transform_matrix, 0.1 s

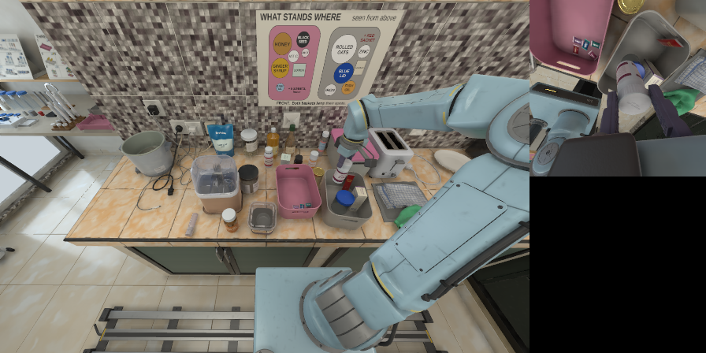R 470 -89 1112, -1 0 -100, 57 -82 0, 39. Base. Head 0 49. Camera 18 185 1557, 66 0 -75, 0 -100 0
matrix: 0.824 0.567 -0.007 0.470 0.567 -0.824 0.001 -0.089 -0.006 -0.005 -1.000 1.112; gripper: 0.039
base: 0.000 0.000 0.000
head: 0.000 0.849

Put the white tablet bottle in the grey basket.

matrix: 0.821 0.571 -0.007 0.485 0.571 -0.821 0.001 -0.146 -0.006 -0.005 -1.000 1.106; gripper: 0.030
